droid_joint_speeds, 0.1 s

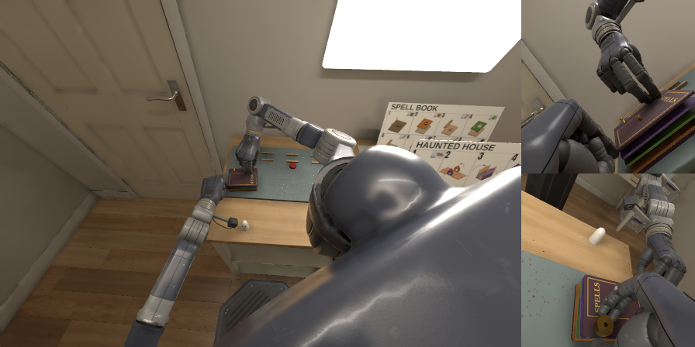R joints 54 69 -77 56 99 -103 -111, 469 -335 70, 0 0 -100, -41 91 0, 27, tips 15 25 124, 24 67 125, 7 68 125, -10 41 66, -21 39 59. L joints -2 22 -55 77 -7 -12 25, 482 -207 51, 43 -51 -74, -48 57 -67, 0, tips 21 -44 80, 18 -48 124, 6 -43 74, -10 -40 66, -22 -39 60. Torso joints 573. Base. Head -41 52. Camera 90 -52 627, 46 -41 -79, -66 -75 0

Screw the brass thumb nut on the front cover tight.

[0.00, 0.00, 0.00, 0.00, 0.00, 0.00, 0.00, 0.78, 0.000, 0.010, 0.000, 0.003, -0.014, 0.000, 0.000, -0.013, 0.000, 0.000, 0.000, 0.000, 0.000, 0.000, 0.000, 0.00, 0.00, 0.00, 0.00, 0.00, 0.00, 0.00, 1.00, 0.000, 0.000, 0.000, 0.000, 0.000, 0.000, 0.000, 0.000, 0.000, 0.000, 0.000, 0.000, 0.000, 0.000, 0.000, 0.000, 0.000, 0.000, 0.00, 0.00, 0.00]
